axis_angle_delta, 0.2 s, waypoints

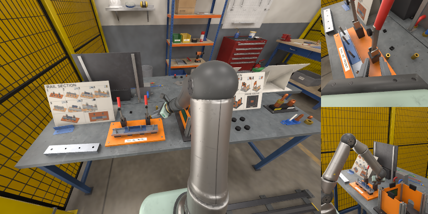R 539 105 123, 33 67 -66, 89 -45 -1, 26. Base. Camera 15 138 659, 74 -10 -67, -14 -99 0

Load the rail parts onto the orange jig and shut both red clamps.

position: 1.7 -0.8 -1.1; rotation: 0.12 -0.16 -0.98 3.6
base: 0.0 0.0 0.0
